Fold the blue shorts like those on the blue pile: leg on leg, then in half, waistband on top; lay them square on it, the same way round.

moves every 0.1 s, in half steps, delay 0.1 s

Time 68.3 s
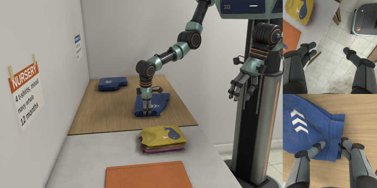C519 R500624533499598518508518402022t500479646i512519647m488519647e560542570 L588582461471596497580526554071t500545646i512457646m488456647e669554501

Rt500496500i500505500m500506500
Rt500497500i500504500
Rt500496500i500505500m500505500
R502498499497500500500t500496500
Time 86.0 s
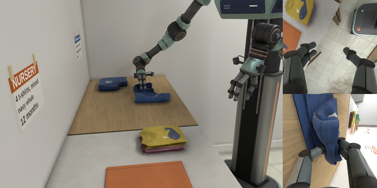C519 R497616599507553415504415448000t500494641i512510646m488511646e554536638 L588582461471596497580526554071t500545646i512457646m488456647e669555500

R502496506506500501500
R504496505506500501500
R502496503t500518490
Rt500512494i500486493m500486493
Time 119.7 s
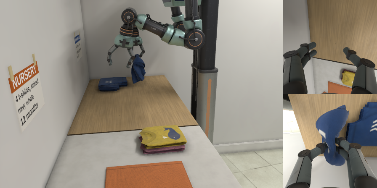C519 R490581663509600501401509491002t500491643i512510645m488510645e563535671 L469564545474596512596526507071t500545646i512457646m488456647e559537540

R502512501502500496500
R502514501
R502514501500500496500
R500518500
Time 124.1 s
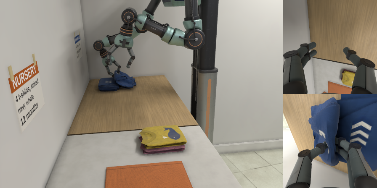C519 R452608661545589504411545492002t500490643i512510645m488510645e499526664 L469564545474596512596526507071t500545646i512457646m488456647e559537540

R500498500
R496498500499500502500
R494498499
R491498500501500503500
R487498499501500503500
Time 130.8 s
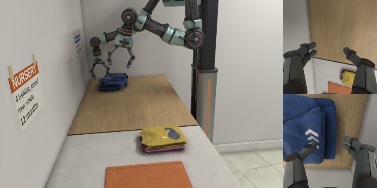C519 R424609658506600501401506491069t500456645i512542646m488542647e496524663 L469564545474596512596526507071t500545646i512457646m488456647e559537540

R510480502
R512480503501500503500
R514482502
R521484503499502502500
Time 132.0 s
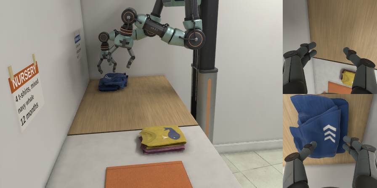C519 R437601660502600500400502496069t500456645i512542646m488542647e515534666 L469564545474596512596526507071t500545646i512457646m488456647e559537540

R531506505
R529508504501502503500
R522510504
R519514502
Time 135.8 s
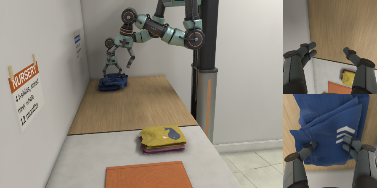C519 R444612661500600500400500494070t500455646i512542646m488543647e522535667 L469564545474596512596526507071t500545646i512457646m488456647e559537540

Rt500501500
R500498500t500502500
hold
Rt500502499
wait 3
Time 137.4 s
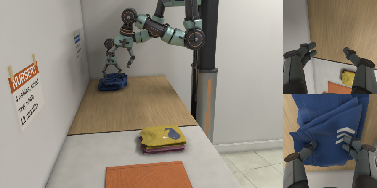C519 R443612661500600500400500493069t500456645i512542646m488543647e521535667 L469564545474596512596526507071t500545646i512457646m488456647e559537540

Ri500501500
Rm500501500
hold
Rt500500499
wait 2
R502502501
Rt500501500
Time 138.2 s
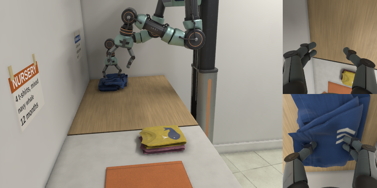C519 R443613661500600500400500493070t500456645i512543646m488543647e521535667 L469564545474596512596526507071t500545646i512457646m488456647e559537540

R500502500m500501499
hold
R497500501500498500500
R496500500
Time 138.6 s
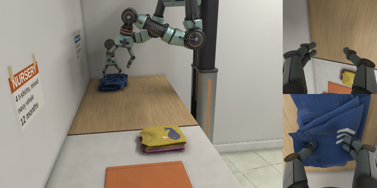C519 R443613661500600500400500493070t500456645i512543646m488543646e520535667 L469564545474596512596526507071t500545646i512457646m488456647e559537540

R496500500500498500500t500501501i500502501
R496500500500498500500m500501501
R494498499500498500500
R494498499500498500500i500501500m500501501
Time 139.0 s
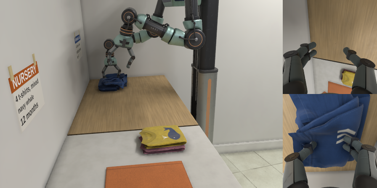C519 R442613661500600500400500492070t500456646i512543647m488543646e519535666 L469564545474596512596526507071t500545646i512457646m488456647e559537540

R496500500
R496500500499498502500
hold
R500500500500498500500i500500499
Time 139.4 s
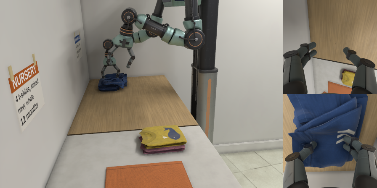C519 R441613661500600500400500490071t500456646i512543647m488544647e518534666 L469564545474596512596526507071t500545646i512457646m488456647e559537540

R500500500
Rt500501499
Ri500501500
Rm500499500
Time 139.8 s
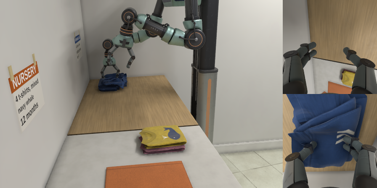C519 R440613661500600500401500490070t500456646i512543646m488544647e517534666 L469564545474596512596526507071t500545646i512457646m488456647e559537540

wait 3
R504500500
R506500501
R508498502t500500501
R511498501500502500500i500501501
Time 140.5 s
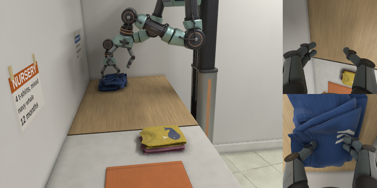C519 R441613661500600500401500490069t500456645i512543646m488543647e517534666 L469564545474596512596526507071t500545646i512457646m488456647e559537540

R513500501
R513500501
R513498501
R515498500500502500500t500499500
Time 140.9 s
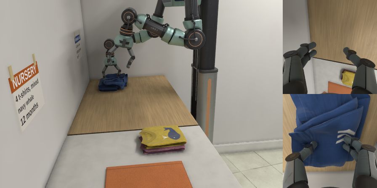C519 R443613661500600500400500490069t500457646i512544647m488543647e520535667 L469564545474596512596526507071t500545646i512457646m488456647e559537540

R515500500
R517500501500502500500
R517498501t500498500i500499500
R517498501500502500500
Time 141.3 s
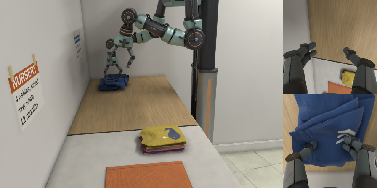C519 R446613661500600500400500492069t500457646i512544647m488543647e523536667 L469564545474596512596526507071t500545646i512457646m488456647e559537540

R516500503i500499499
R514500502500502500500t500499499
R515498500i500499499
R515498500500502500500
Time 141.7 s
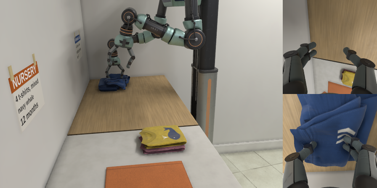C519 R449613662500600500400500493070t500456645i512543646m488543647e526536667 L469564545474596512596526507071t500545646i512457646m488456647e559537540

R514498502
R513500501
R513500501500502500500
R511498501t500500501
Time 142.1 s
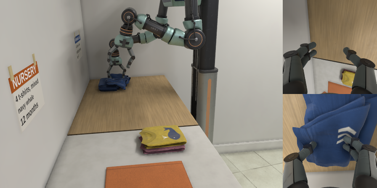C519 R451613662500600500400500494070t500455645i512543646m488543647e528537668 L469564545474596512596526507071t500545646i512457646m488456647e559537540

R508498502i500500501
R506498501
Rm500500499
R504500500
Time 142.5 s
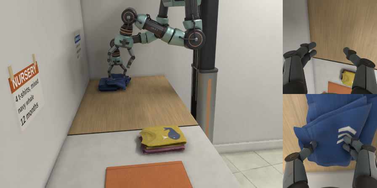C519 R453613662500600500400500495070t500456646i512543647m488543647e530537668 L469564545474596512596526507071t500545646i512457646m488456647e559537540

hold
Rm500499500
hold
hold
hold
hold
Rt500500499i500499499
hold
Rm500499501
hold
hold
hold
hold
Rt500500501i500500501
Rm500498500
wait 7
Rt500499499m500499499
hold
Rm500500499
hold
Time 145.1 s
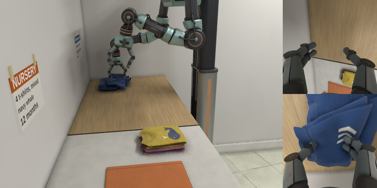C519 R453613662500600500400500495070t500455645i512543647m488542646e530537668 L469564545474596512596526507071t500545646i512457646m488456647e559537540

Ri500500499
hold
Rt500500501m500500501
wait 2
R502496501
Ri500500501
R502492501
R502488501
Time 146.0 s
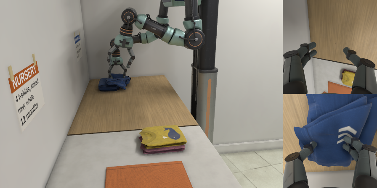C519 R453613662500600500400500495070t500456646i512543646m488543647e530537668 L469564545474596512596526507071t500545646i512457646m488456647e559537540

R502486501
R503484499501502498500
R500482500
R496480498t500503500i500497500m500498500
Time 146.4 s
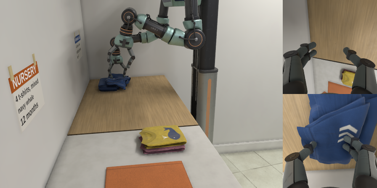C519 R453610662501600500400501495070t500456646i512543647m488543647e531537668 L469564545474596512596526507071t500545646i512457646m488456647e559537540

R496480500t500506499i500496499m500495499
R494480499499502497500t500503500i500497500m500497500
R489482499t500505500i500496500m500496500
R482484501501502498500t500513498i500489499m500490499
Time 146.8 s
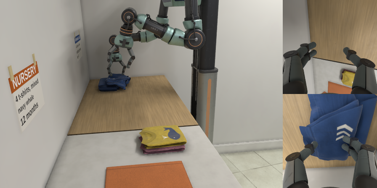C519 R452607662501600500400501496064t500459645i512541647m488540646e530537668 L469564545474596512596526507071t500545646i512457646m488456647e559537540

R478486501501502498500t500502500i500499500m500499500
R476490500501504498500t500510498i500492499m500492499
R471494500500504496500t500499501i500499501m500499501
R470496499500504496500t500502500i500496500m500496500
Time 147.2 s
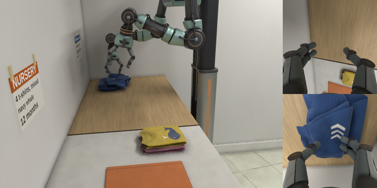C519 R447604662503600501400503498051t500466645i512535646m488534646e524536667 L469564545474596512596526507071t500545646i512457646m488456647e559537540

R469496501500504496500t500501500
R471500502502504496500t500508499i500494499m500494499
R471504502502504496500t500502500i500498500m500498500
R476508500500504496500t500510498i500491498m500491498
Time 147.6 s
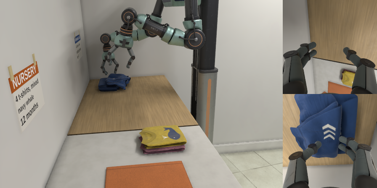C519 R441604662506600500400506501045t500469645i512532646m488531646e515534667 L469564545474596512596526507071t500545646i512457646m488456647e559537540

R479510502500504496500t500497501i500500501m500500501
R484512501502502496500
R490514502i500503501
R496516500500500500500m500502500
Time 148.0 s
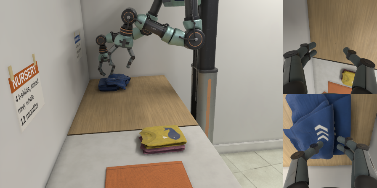C519 R435606662510599501401510504038t500472645i512528646m488527646e507530666 L469564545474596512596526507071t500545646i512457646m488456647e559537540

R500518500
R500516500500500500500
R503516499
R503514499
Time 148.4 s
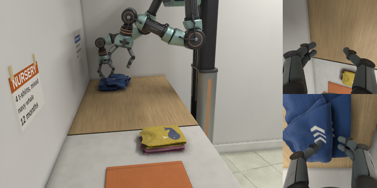C519 R434610662511599501401511504041t500470645i512529647m488529646e504529666 L469564545474596512596526507071t500545646i512457646m488456647e559537540

R503512499
R503510499
hold
R502502501
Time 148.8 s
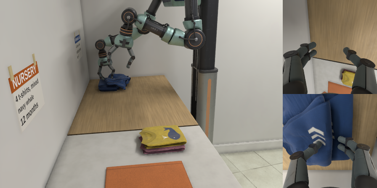C519 R434613662511599501401511504042t500470645i512529647m488529646e503528665 L469564545474596512596526507071t500545646i512457646m488456647e559537540

R502500501
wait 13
Rt500501500i500499500m500499500
R504498500t500502500i500498500m500498500
R504498500499500497500t500508498i500494499m500494499
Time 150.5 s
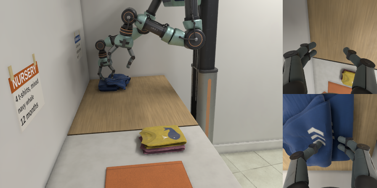C519 R434614662511599501401511504041t500470645i512529647m488529646e503528665 L469564545474596512596526507071t500545646i512457646m488456647e559537540

R504498500t500502500i500498500m500498500
R504498500501500498500t500510497i500492498m500492498
R506500501501500498500t500501501i500498500m500498500
R506498501500500496500t500504499i500496499m500496499
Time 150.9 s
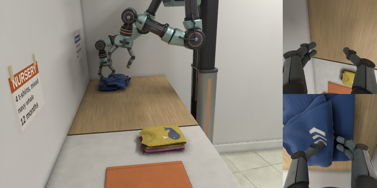C519 R435614662512599501401512504032t500475644i512524646m488525646e503528665 L469564545474596512596526507071t500545646i512457646m488456647e559537540

R504498500500500496500t500511497i500491498m500491498
R504498500t500503501i500497501m500497501
R504498500502500496500
R504498500500500496500t500503500i500497500m500498500
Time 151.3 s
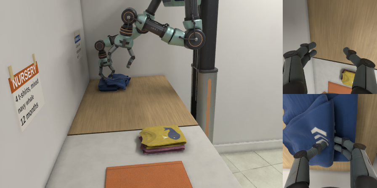C519 R436614662515599501401515504016t500484643i512517645m488517645e501527665 L469564545474596512596526507071t500545646i512457646m488456647e559537540

R504498500501500494500t500516494i500487496m500487496
R504498500501500494500t500526487i500479492m500479492
R504498500501500494500t500522489i500481493m500481493
R504498500501500494500t500516492i500485494m500486494
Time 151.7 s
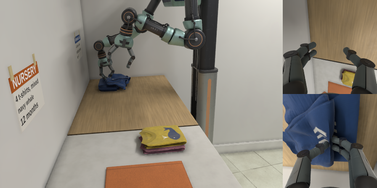C519 R436614662519598502402519504004t500490642i512512644m488512644e499526665 L469564545474596512596526507071t500545646i512457646m488456647e559537540

R504498500500500491500
R504498500500500491500t500514493m500487495
Rt500513494i500487495
R504498500t500511495i500488496m500489496
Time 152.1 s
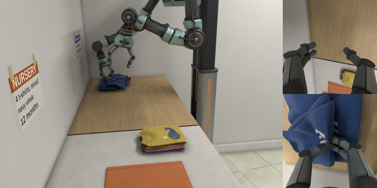C519 R437614662525597502403525504000t500495641i512509644m488509644e494523664 L469564545474596512596526507071t500545646i512457646m488456647e559537540

Rt500510495i500490496m500490496
Rt500514493i500486494m500487495
hold
Rt500517490i500484492m500484492
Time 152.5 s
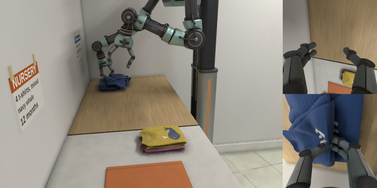C519 R437614662526597502403525504000t500495641i512508645m488508644e494523664 L469564545474596512596526507071t500545646i512457646m488456647e559537540

Rt500518490i500483492m500483492
Rt500519489i500482491
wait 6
R502498501
R500498500
R497498501499498502500
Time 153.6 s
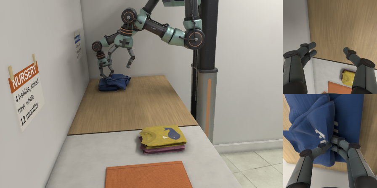C519 R437614662525597502403525504000t500495642i512508645m488508645e494523664 L469564545474596512596526507071t500545646i512457646m488456647e559537540

R496498500
R494496499499498502500
R492496498499496502500
R490496498498496504500
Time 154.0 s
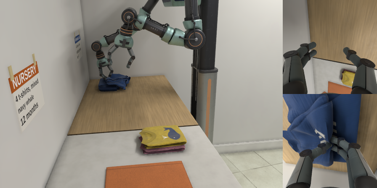C519 R436614662525597502403525502000t500495642i512508645m488508645e493522664 L469564545474596512596526507071t500545646i512457646m488456647e559537540

R487496499500496504500
R489496499500496504500
R489496499498496504500
R489496499
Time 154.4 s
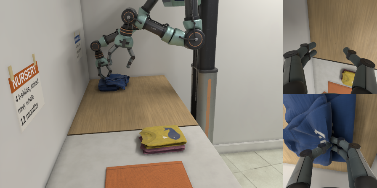C519 R433614661523597502403523500000t500495642i512508645m488508645e491521664 L469564545474596512596526507071t500545646i512457646m488456647e559537540

R488494501499496502500
R489494499498496504500
R492496498498496504500
R494496499
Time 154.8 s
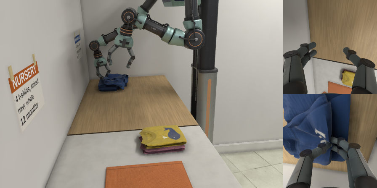C519 R431613661521598502402521497000t500495642i512508645m488508645e489519664 L469564545474596512596526507071t500545646i512457646m488456647e559537540

R494496499499498502500
R496496500
R498498499
R500498500
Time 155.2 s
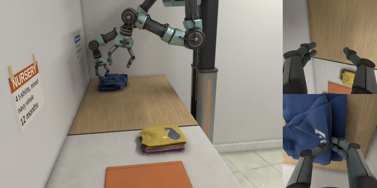C519 R429613661519598501402519495000t500495642i512508645m488508645e487517664 L469564545474596512596526507071t500545646i512457646m488456647e559537540

hold
hold
hold
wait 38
R502496501501498503500
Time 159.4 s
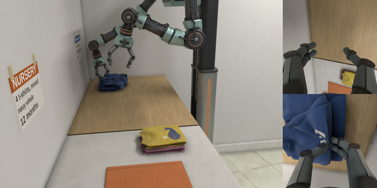C519 R428613661519598501402519495000t500495642i512508645m488508645e487517664 L469564545474596512596526507071t500545646i512457646m488456647e559537540

R500496500
R500498500499500502500
R496498500498500504500
R494498499500498504500
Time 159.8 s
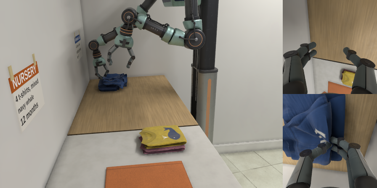C519 R428613661518598501402518494000t500495642i512508645m488508645e487518664 L469564545474596512596526507071t500545646i512457646m488456647e559537540

R494498499500498504500
R492498498499498506500
R491498500498498508500
R491498500498498508500
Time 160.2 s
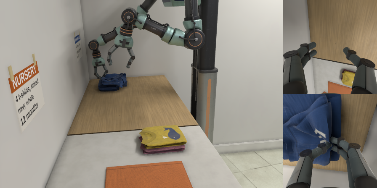C519 R426613661515599501401515493000t500495642i512508645m488508645e488518664 L469564545474596512596526507071t500545646i512457646m488456647e559537540

R489496499499498506500
R489496499499498506500
R489498499498498508500
R489498499498498508500
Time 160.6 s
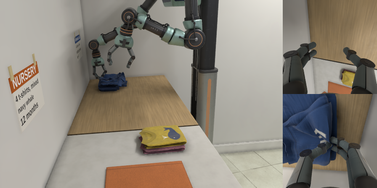C519 R423613661509600501401509491000t500495642i512508645m488508645e488518664 L469564545474596512596526507071t500545646i512457646m488456647e559537540

R489498499499498506500
R491498500499498506500
R492498498499498506500
R494498499500498504500
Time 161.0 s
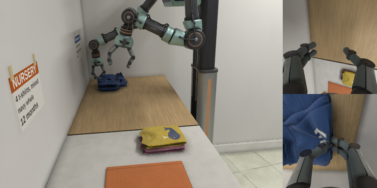C519 R420613660504600500401504489000t500495642i512508645m488508645e489519664 L469564545474596512596526507071t500545646i512457646m488456647e559537540

R496498500500498504500
R498498499
R500498500
hold
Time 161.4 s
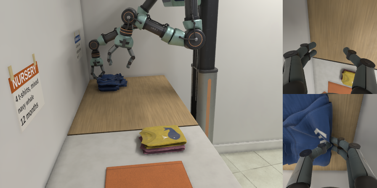C519 R419613660502600500401502488000t500495642i512508645m488508645e489519664 L469564545474596512596526507071t500545646i512457646m488456647e559537540

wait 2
Rt500516491i500484493m500485493
R504498500t500505497i500493497m500494497
R506498501t500492503i500504501m500505501
R506498501t500488504i500508502m500508502
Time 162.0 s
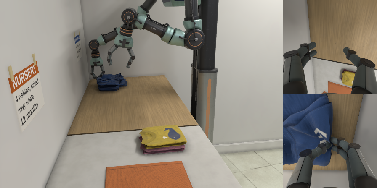C519 R419613660502600500401502488000t500494642i512508645m488508645e489519664 L469564545474596512596526507071t500545646i512457646m488456647e559537540

R506498501t500484504i500511501m500512502
R508498502t500490502i500507501m500507501
Rt500493500i500506500m500506500
R506496501
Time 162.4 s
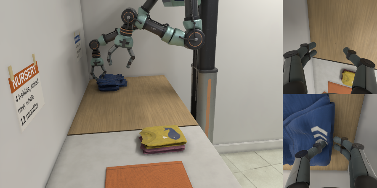C519 R420613660502600500401502488020t500480646i512518647m488518647e490520664 L469564545474596512596526507071t500545646i512457646m488456647e559537540

Rt500495500i500505500m500504500
R506498501i500504500m500504500
R506498501t500496500i500504500m500505500
Rt500496500i500504500m500504500
